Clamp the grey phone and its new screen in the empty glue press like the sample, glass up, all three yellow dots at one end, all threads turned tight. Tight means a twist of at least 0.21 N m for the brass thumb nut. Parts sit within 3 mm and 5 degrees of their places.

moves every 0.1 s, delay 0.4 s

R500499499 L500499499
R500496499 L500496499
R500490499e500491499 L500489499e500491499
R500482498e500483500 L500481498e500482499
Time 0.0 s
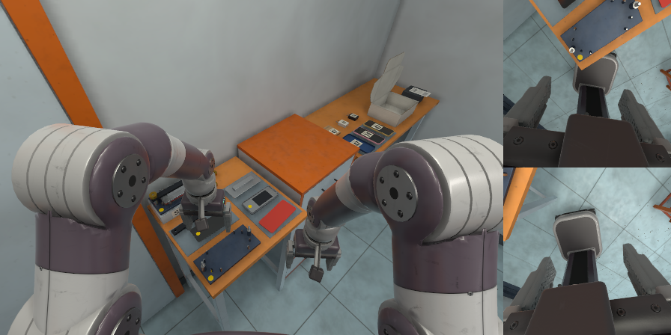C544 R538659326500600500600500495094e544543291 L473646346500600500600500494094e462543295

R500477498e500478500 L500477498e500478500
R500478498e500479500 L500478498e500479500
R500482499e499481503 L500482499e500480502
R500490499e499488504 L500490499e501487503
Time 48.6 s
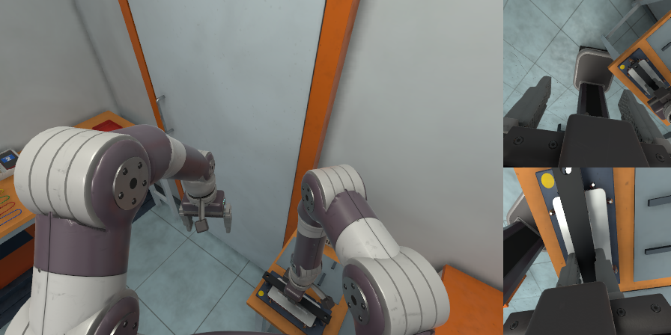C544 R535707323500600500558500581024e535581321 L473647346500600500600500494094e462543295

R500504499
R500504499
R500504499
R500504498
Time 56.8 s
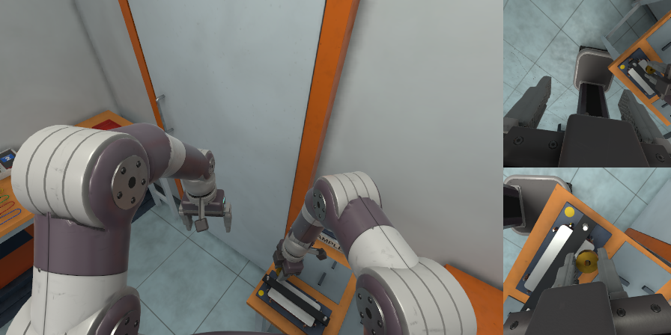C544 R521701339481598496481500598029e538580317 L473646346500600500600500494094e462543295

hold
hold
hold
R501501500
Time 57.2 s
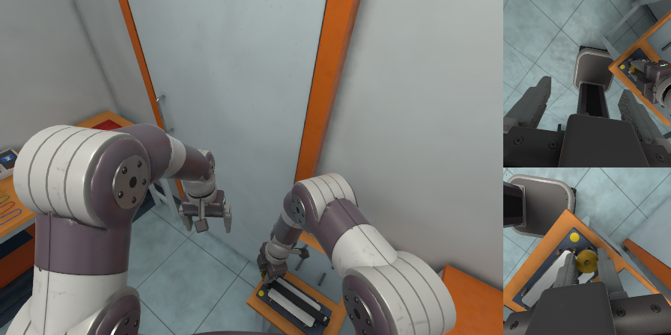C544 R511703337481598494472500596029e531583317 L473646346500600500600500494094e462543295

R503502500
R504502500
R504502500
R504503500
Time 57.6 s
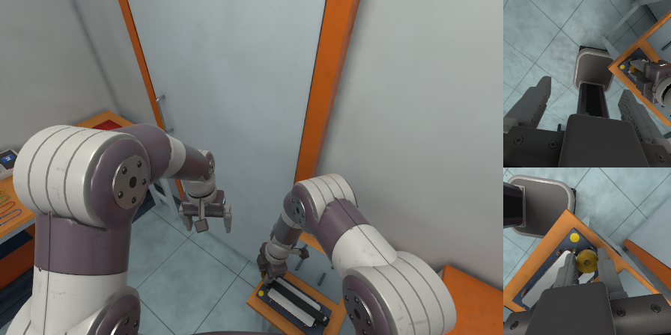C544 R511703338481598495472500596029e531583317 L473646346500600500600500494094e462543295

R503503500
R502503499
R501504499
R500504499
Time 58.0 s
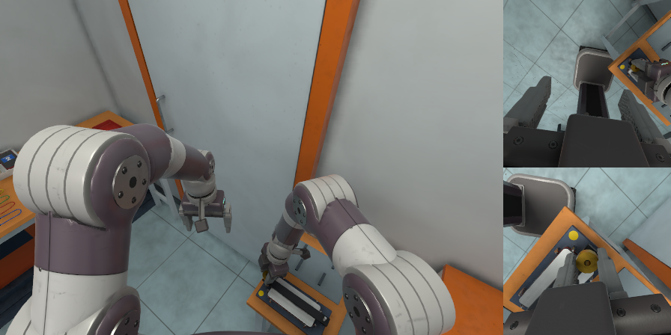C544 R513704338481598494472500596029e532584318 L473646346500600500600500494094e462543295

R499504499
R500503499
R500503499
hold
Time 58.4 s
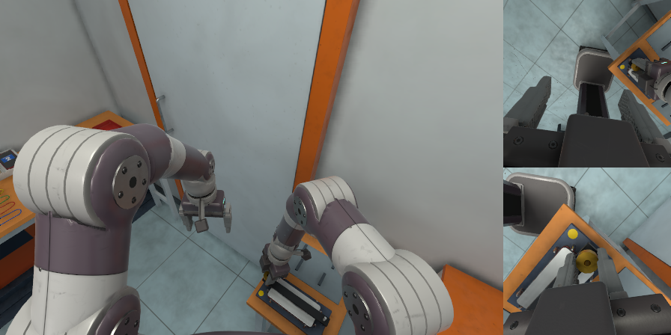C544 R513706338481598494472500596029e532585318 L473646346500600500600500494094e462543295

R499500499500500500513
hold
hold
hold
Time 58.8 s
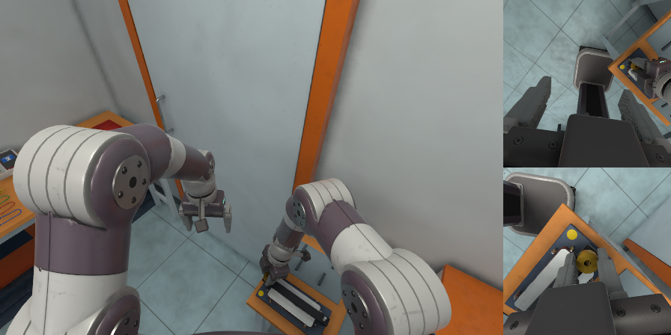C544 R513708338481598495472500596029e532587319 L473646346500600500600500494094e462543295

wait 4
R501499499
hold
hold
hold
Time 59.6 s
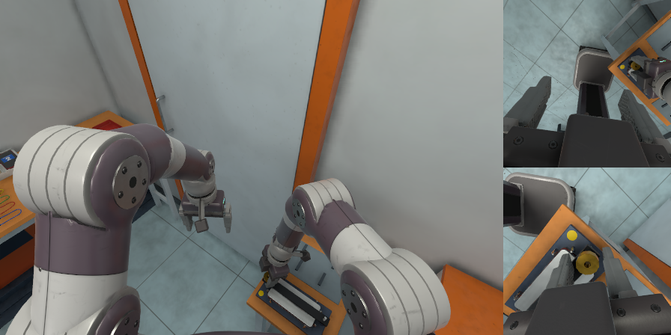C544 R513708338481598494472500596042e532587319 L473646346500600500600500494094e462543295

R501491499
R503481500
R510470502500501500500
R519464504500503499505
R534470508500508498500
R547482511500512497500
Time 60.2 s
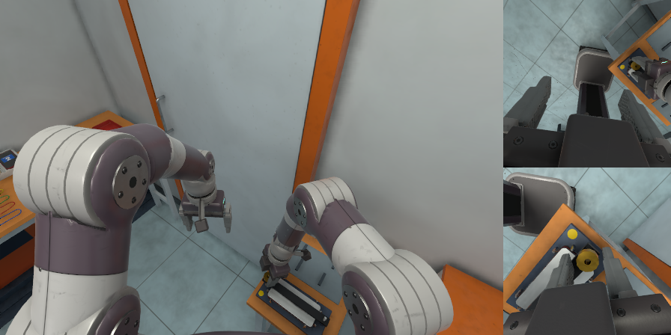C544 R514705338481598495472500596042e532586318 L473646346500600500600500494094e462543295

R554492512500513497500
R555497512501512497500
R556500513500512496500
R556500513500513496500
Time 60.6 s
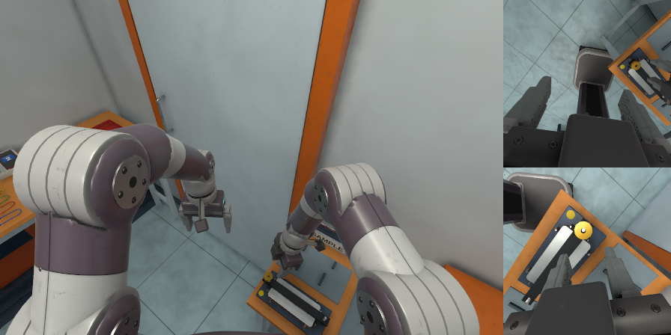C543 R527692342482598497482500598047e542573316 L473646346501600500600499494094e462543295

R556500512500513496500
R556500512500513496500
R556500512500513496500
R557500513500513496500
